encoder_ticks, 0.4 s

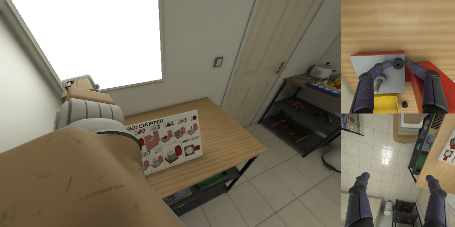R joints 150 -10 -147 63 -68 81 56, 410 -138 560, 0 0 -100, 0 100 0, 126, tips 0 -74 146, 0 74 147. L joints -33 84 -56 50 -2 34 -108, -2 746 60, 0 0 -100, 97 -23 0, 32, tips 0 25 146, 0 -24 147. Torso joints 683. Base. Head 57 40. Camera 59 76 722, 41 64 -65, 84 -54 0
3756,1929,379,2763,1278,2972,2690,126,0,-74,146,0,74,147,1675,3005,1412,2623,2031,2439,824,32,0,25,146,0,-24,147,683,0,0,2048,2700,2505

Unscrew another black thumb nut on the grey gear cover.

3756,1929,379,2763,1278,2972,2690,126,0,-74,146,0,74,147,1675,3005,1412,2622,2030,2439,826,7,0,18,146,0,-16,147,683,0,0,2048,2700,2505
